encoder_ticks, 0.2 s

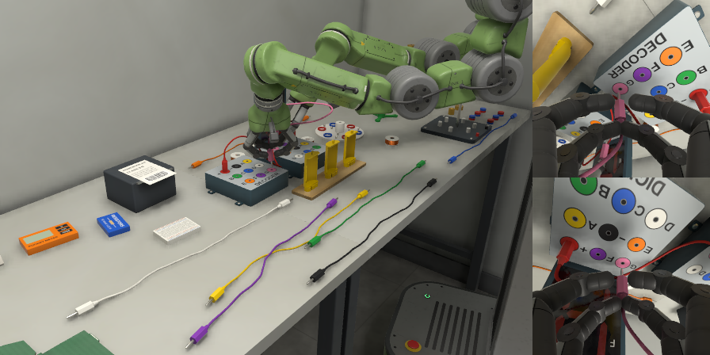R joints -47 13 55 41 131 103 90, 543 198 105, 46 8 -88, -23 97 -3, 12, tips 18 -14 131, 18 14 130, -18 7 144, -18 -7 144. L joints 31 -2 69 42 146 146 -50, 514 349 97, 14 -37 -92, 86 51 -7, 12, tips 18 14 131, 18 -14 130, -18 -5 140, -18 6 140. Torso joints 677. Base. Camera 52 1346 560, 39 -81 -43, -90 -43 0
1510,2194,2669,2512,3540,3219,3068,12,18,-14,131,18,14,130,-18,7,144,-18,-7,144,2406,2029,2830,2531,3713,3708,1480,12,18,14,131,18,-14,130,-18,-5,140,-18,6,140,677,0,0,2048

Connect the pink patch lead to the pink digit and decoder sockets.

1510,2193,2670,2512,3540,3220,3068,12,18,-14,130,18,14,130,-18,-1,140,-18,1,140,2394,2047,2810,2534,3724,3695,1502,12,18,14,130,18,-14,130,-18,12,129,-18,-13,128,677,0,0,2048
